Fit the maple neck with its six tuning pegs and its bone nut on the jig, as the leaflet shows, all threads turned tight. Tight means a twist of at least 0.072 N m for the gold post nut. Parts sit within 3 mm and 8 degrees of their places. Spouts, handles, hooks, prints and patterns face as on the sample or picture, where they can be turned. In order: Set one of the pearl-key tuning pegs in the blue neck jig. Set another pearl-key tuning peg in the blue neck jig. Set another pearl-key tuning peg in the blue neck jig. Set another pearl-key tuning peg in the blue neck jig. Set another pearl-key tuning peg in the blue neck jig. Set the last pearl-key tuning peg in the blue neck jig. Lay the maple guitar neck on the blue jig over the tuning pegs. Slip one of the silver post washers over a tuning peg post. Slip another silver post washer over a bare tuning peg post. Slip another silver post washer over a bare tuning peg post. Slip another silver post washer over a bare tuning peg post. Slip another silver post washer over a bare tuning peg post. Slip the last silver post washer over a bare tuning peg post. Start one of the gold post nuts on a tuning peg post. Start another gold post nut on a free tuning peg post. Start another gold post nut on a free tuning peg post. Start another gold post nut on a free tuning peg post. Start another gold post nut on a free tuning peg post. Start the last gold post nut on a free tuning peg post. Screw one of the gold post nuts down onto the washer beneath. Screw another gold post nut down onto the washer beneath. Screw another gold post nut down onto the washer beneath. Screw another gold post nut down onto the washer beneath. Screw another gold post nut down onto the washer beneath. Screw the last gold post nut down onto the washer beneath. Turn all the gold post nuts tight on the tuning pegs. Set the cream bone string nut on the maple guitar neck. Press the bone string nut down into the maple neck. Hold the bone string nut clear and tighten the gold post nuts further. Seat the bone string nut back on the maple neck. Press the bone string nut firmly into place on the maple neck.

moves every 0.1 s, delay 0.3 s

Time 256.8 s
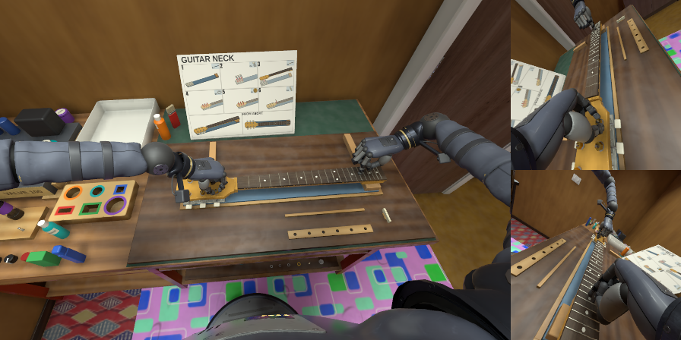C553 R582638350468594489406467495000t521544580i519540621m506543575r490540566l478539560e619578287 L471640336499600500407499462001t516464624i516442625m507455563r490458556l478459551e388556292 E491554

Ri499504501 L501503500500546500500i502510497r500499500
L502503500500550499500
L502503500499553499500e539506525
L501503500499555500500
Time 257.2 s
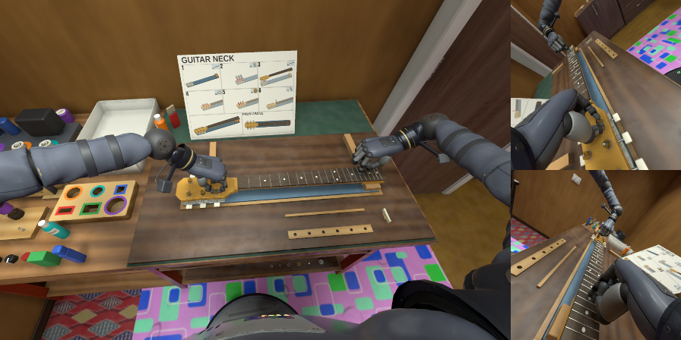C553 R582638350468594489406467495000t521544580i519541621m506543575r490540566l478539560e619578287 L471640336499600500400499510001t516464624i516442625m507455563r490457556l478459551e393568293 E491554

L501503500499557500500
Ri499502501 L502503500500558500500e550495523
L502503499500559501500e549489520
Ri499501501 L501503499500560501500t498489497i501509497e543487515
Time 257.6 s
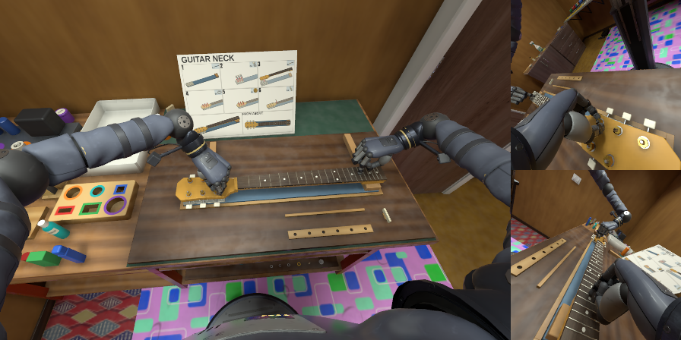C553 R582638350468594489406467495000t521544580i518541621m506543575r490540566l478539560e619578287 L471640336500600500436500577001t516464624i516442625m507455563r490457556l478458551e411570303 E491554

Ri500500501 L501503500499552501500
Ri500499500 L501503500499540501500t498490497i501508497
L501503500499525500500t499496499i501504499
Lt500501500i500501500
